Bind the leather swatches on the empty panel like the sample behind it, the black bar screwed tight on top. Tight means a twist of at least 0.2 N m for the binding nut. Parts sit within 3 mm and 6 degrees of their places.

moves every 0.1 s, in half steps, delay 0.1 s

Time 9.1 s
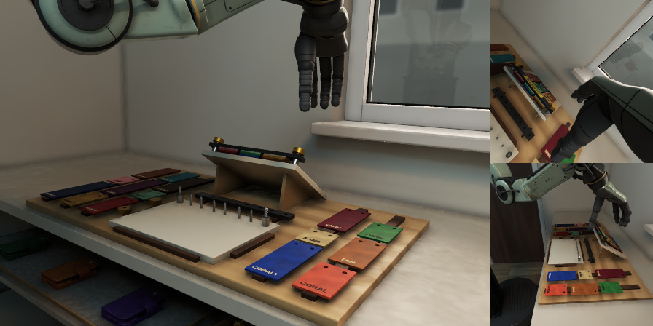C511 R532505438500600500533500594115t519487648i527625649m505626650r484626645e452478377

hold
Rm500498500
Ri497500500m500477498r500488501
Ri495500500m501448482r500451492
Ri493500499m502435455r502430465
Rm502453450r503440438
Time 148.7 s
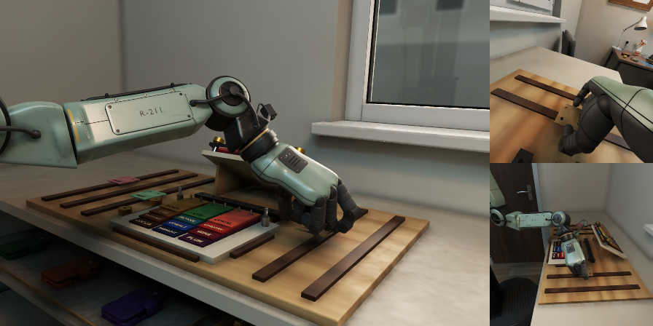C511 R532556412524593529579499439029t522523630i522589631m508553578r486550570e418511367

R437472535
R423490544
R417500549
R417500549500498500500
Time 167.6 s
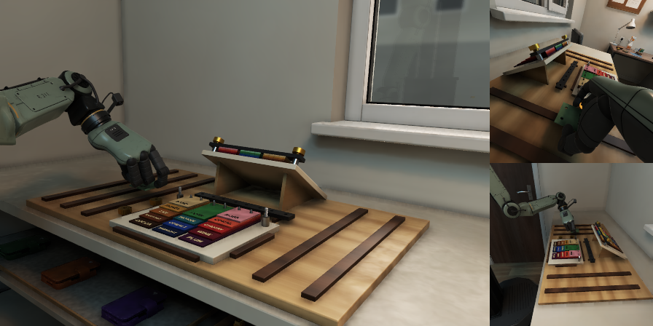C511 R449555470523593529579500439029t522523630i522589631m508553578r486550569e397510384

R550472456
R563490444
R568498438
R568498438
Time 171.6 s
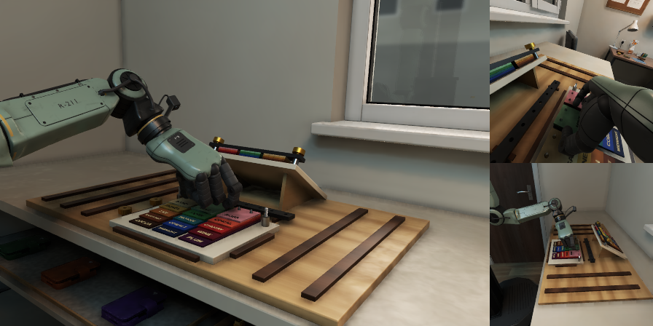C511 R487555435523593528580498439031t521521632i521591634m508553585r486549575e400515363

R500498500t499497504i499503504m500500503r500500502
Rt498496503
R500504500497500500500t498496502
Rt498496501
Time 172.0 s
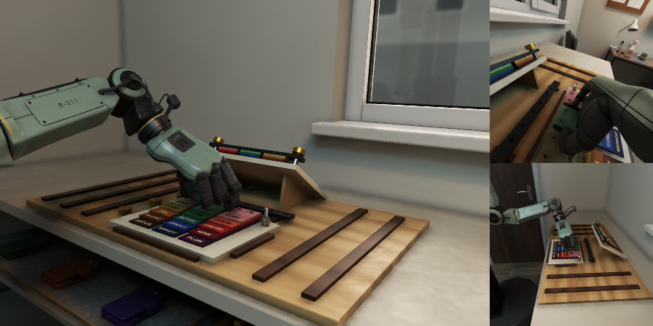C511 R487555435523593529580498439033t520521636i520594638m508552589r486548579e400515363

Rt498495502
Rt498494501
Ri500501500
Rt499493501
R497504503t500498497i500499497
R497496503500496500500t502503492i502496492
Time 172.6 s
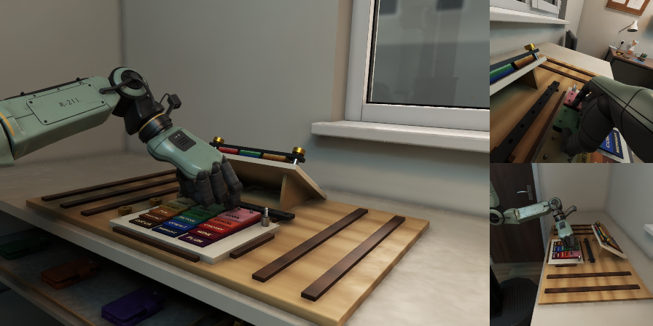C511 R487554435523593528580498439034t520520637i520594638m508552589r486548579e400515363

R499486501500492500500t502508493i502492493
R500472500499488499500t502511495i502490496
R501464499499482499500t501510498i501490499
R501456499500476500500i501494499
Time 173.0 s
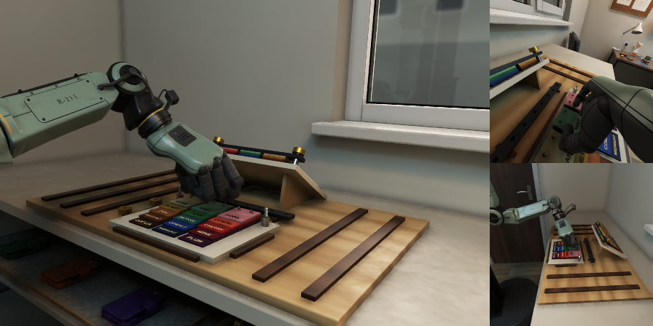C511 R487551435522593529583498444024t522526629i522587631m508552589r486548579e399515362

R506454500500472500500i500496500
R517460499500468500500t500495500i500497500
R528470498499466501500t500496500i501495499m500500497r500501497
R538482496499466499500t500499500i500500499m500500501r500500501
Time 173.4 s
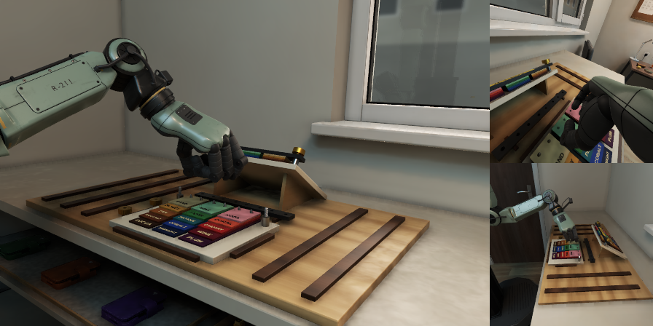C511 R488542435515594532593498463015t522532628i523580631m508552589r486548579e398515360

R544490496499466499500t500504500i500501500m500500501
R542498495500466500500t500501500
R541500496500466500500t500501500i500498500m500500499r500500499
R541500496499466499500t500501500i500501500m500500501r501500500
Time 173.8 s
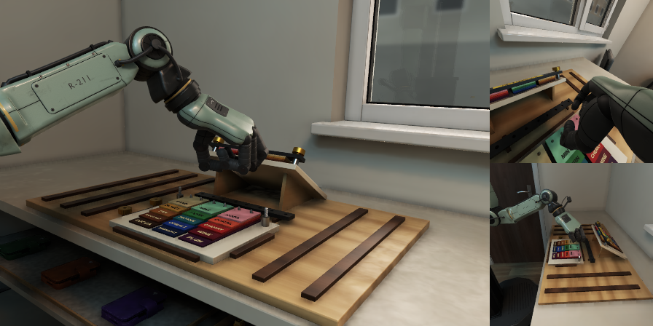C511 R497540434506594534599498489015t522531629i523579630m508552589r486548580e401515360

R541500496499466499500i500499500m499500500
R541500496500466500500t500502500i500502500m500500501r500500501
R541500496500466500500t500501500i500501500
R541498496499464499500
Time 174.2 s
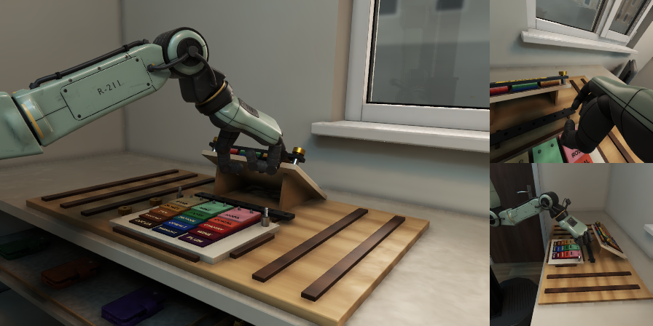C511 R505540434497594533599498515014t522533629i523579630m508552589r487548580e408514362

R540500498499464499500
R541500496499466499500
R542500495500466500500
R544500496499466501500
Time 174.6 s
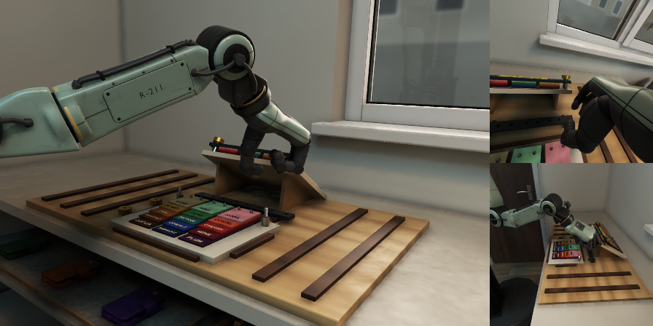C511 R514540433488595530591498541014t522533629i523580630m508552590r486548580e420511365

R545500497497466500500
R547506499499466499500
R543514500500466500500
R520530507500468500500
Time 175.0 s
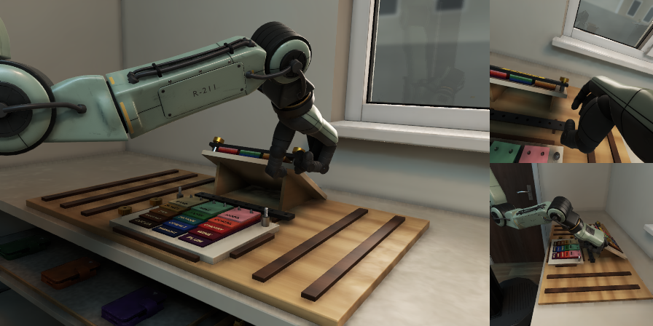C511 R524540432480595525577499564014t522533629i523580630m508552590r486548580e435505367

R498542514499472499500
R484548515499482499500
R481544515500492500500
R484536510500496500500
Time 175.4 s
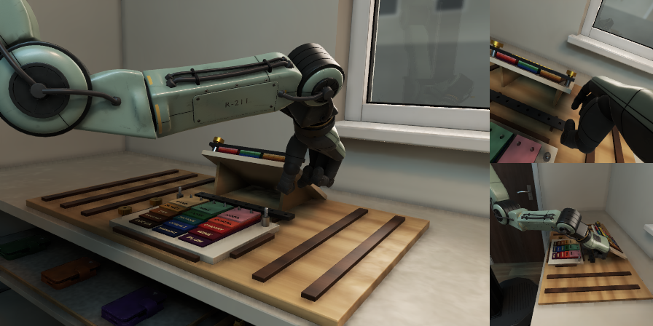C511 R525549434476595520562500579014t522533629i523580630m508552590r486548580e442501369

R492526506
R496516502
R500508500
hold
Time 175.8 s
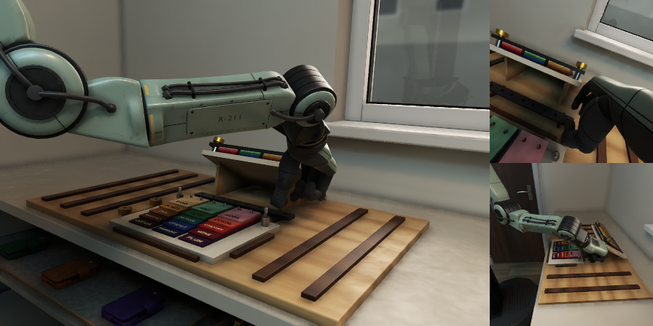C511 R523555436475595519560500580014t522533629i523580630m508552590r486548580e441502370

R500500500
hold
hold
R500500500
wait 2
R500508500
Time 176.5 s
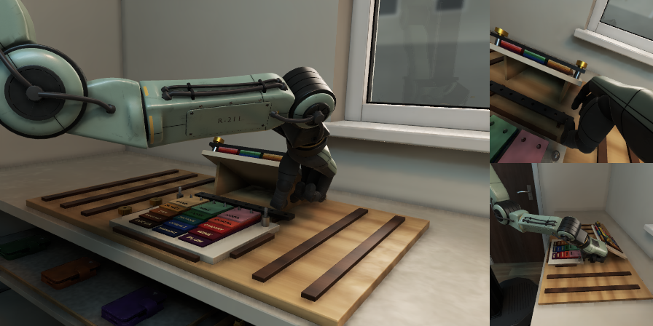C511 R523555436475595519560500580014t522533629i523580630m508552590r486548580e441502370

R500516500
R499518501
R500516500
R500516500
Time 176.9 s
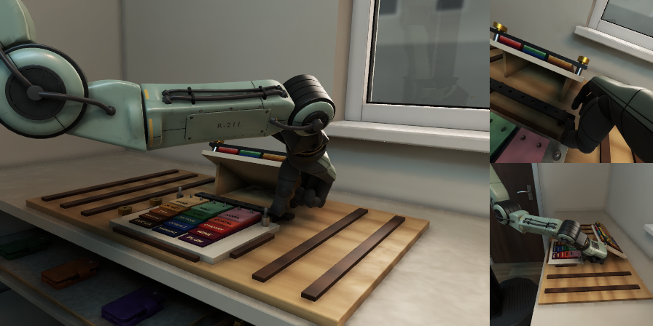C511 R523559436475595519560500580014t522533629i523580630m508552590r486548580e441502370

R500512500
R500506500
R500504500
hold
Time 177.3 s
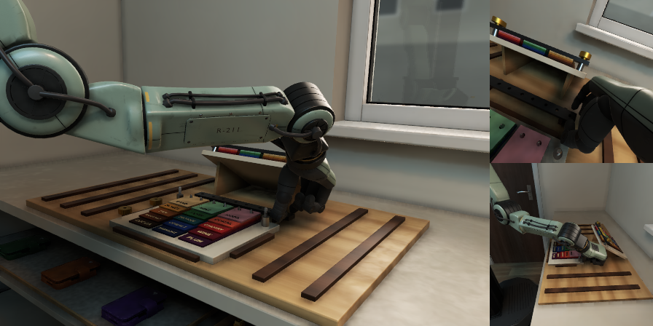C511 R523561436475595519560500580014t522533629i523580630m508552590r486548580e441502370

hold
Rt500501500i500499500
Rt500505500i500495500
hold
Ri500495500
Ri500495500
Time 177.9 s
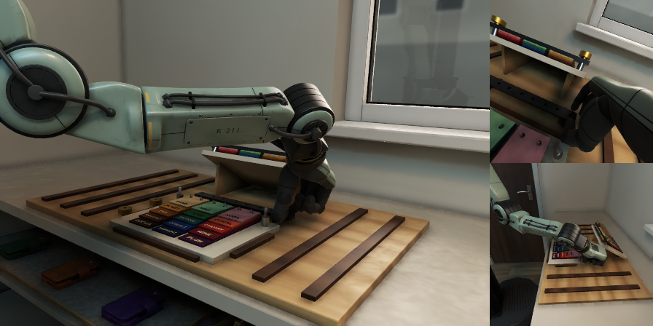C511 R523561436475595519560500580008t522537629i523576630m508552590r486548580e441502370

Rt500498499i500499499
Rt501502498i501496498m500500497r500500497
Rt501506497i501494497m500499496r500500496
Rt501507497i501493497
Rt501509497i502492497m500500496r500500496
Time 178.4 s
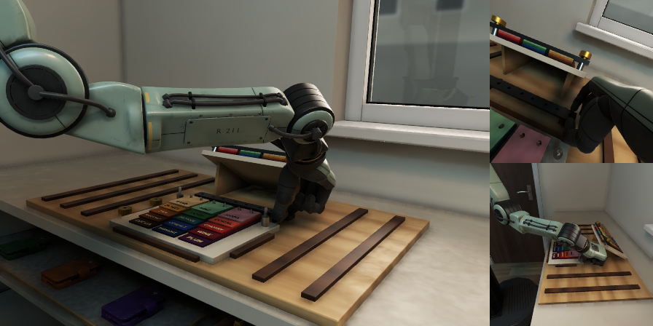C511 R523561436475595519560500580008t522536628i524574630m508552587r486548578e441502370

Rm500500496
Rm500500496r500500497
Rm500500496r500501497
hold
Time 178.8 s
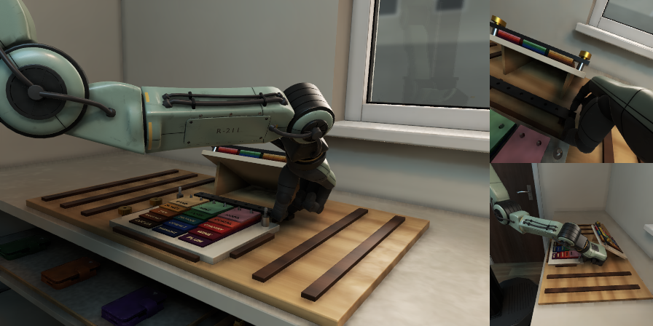C511 R523561436475595519560500580007t523537629i525574631m508552582r487548574e441502370

R501498499i500491496m500500496r500501497
R505496497
R514494491m500501497r500501497
R520496483
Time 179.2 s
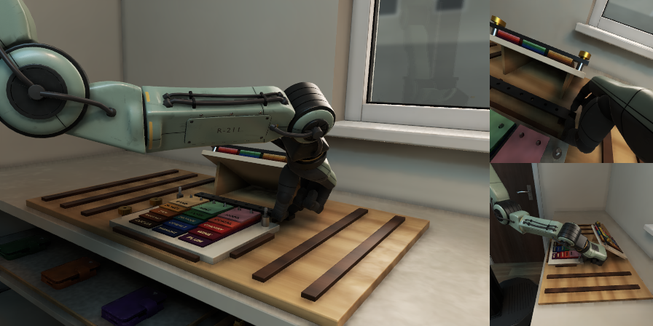C511 R523561436475595519560500580007t523536629i524574631m508552578r486550570e442501370

R528498477
R534500474499500499500m500501499r500501499
R537498474495500493500
R535498475492500491500
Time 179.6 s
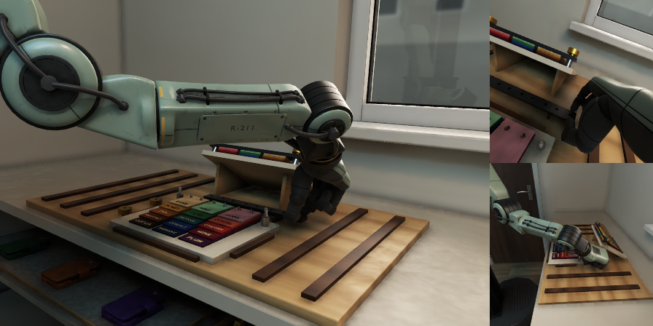C511 R529560431476595519560500580008t523536629i524574631m508553576r486551568e447499369

R531500477489500488500
R527502478489500485500
R524500481489500485500
R524498481491500486500
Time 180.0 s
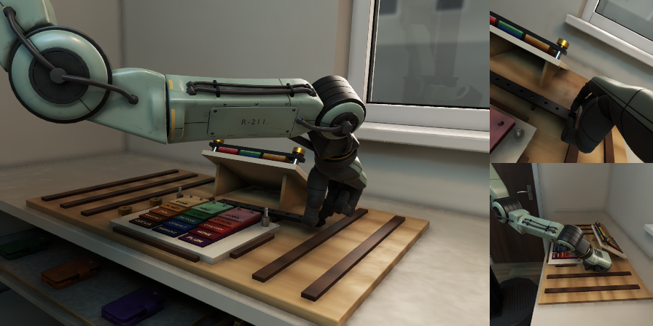C511 R537560425484598512560500580008t523536629i524574631m508554576r486551568e449497368

R524500481491500486500
R527500478489500485500
R528500477491500486500
R531500477491500489500
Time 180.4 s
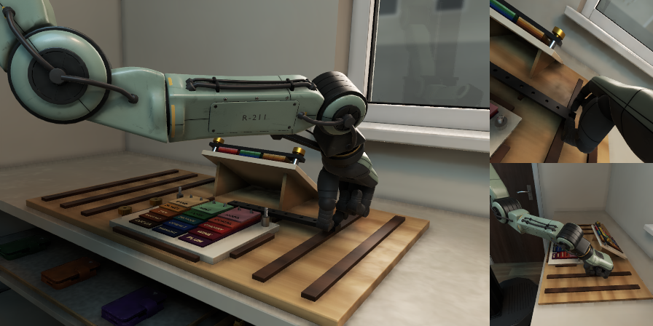C511 R543560421494600505560499580008t523536629i524574631m508554576r486551568e449497368

R530500478494500492500
R523500483
R512502489
R507504495
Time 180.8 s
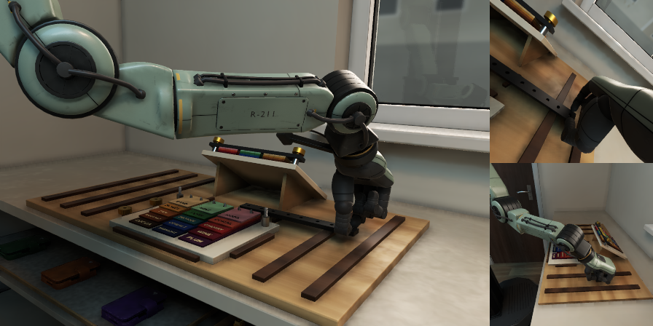C511 R549561416500600501560499580008t523536629i524574631m508554576r486551568e452495367

hold
hold
hold
Rt500505498i501495498
Rt499500500i500499500
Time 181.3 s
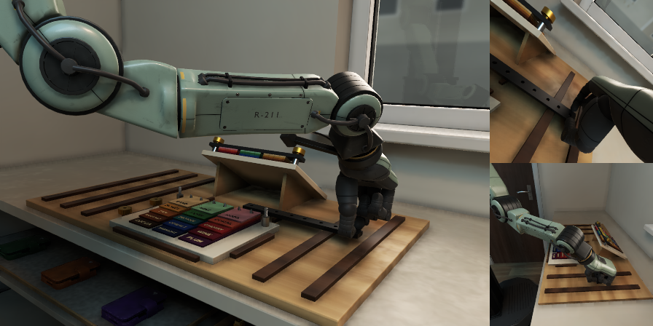C511 R550561415500600501560499580008t523536629i524574631m508554576r486551568e453495367

Rt500499500i500501500
hold
Rt501498500i500502500
Rt500497500i499505500m500499504r500499503
Rm500498508r500498507
Rm500498509r500497508
Rm500500507r500498508
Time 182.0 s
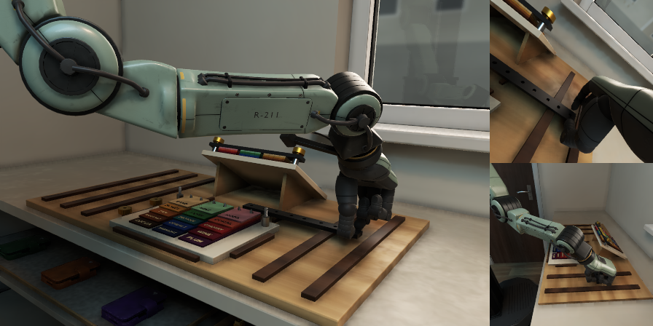C511 R550561415500600501560499580013t523533629i523579631m508552581r486550572e453495367

Rm500501506
Rt499500500r500500503
hold
Rm500500501r500500501
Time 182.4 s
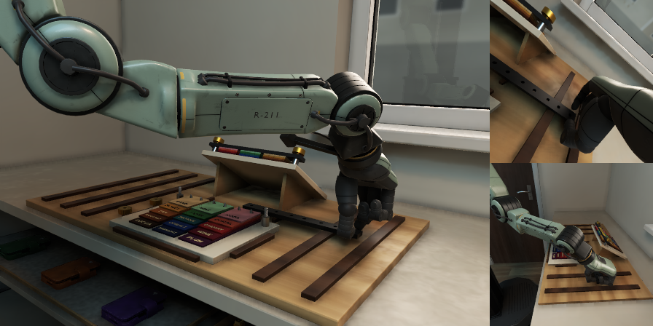C511 R550561415500600501560499580014t522533629i523580631m508552589r486548579e453495367

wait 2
R497494500
R493490505
R484492512
R474496520
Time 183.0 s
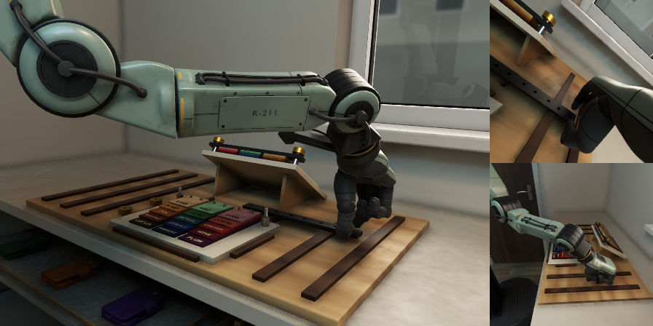C511 R549560416500600501560499580014t522533629i523580631m508552589r487548579e452495367

R466498526501500501500
R462498528
R461500529
R462500531
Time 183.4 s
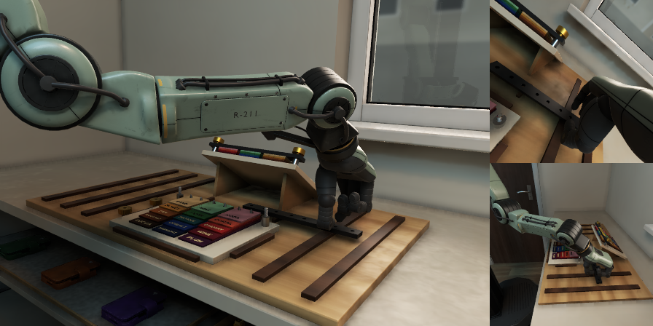C511 R541559422500600501560499580014t522533629i523580631m508552589r487548579e446499368

R461500529500500503500
R461498529
R461500529
R464500529500498500500
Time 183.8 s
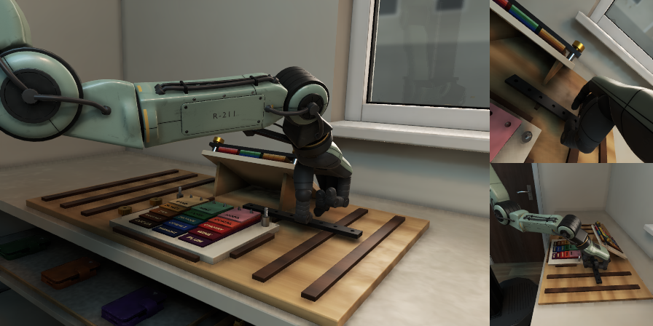C511 R533559428499600501560500580014t522533629i523580631m508552589r487548579e439503370

R470502522
R481504515
R491510508
R497510503
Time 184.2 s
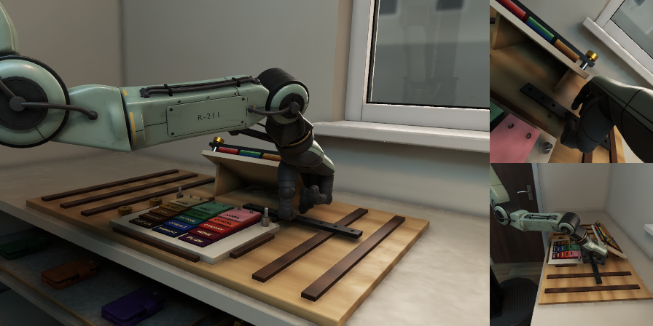C511 R527560433499600501560500580014t522533629i523580631m508552589r487548579e435505371

R499506501
R500502500
R500502500
Rt500504500i500496500
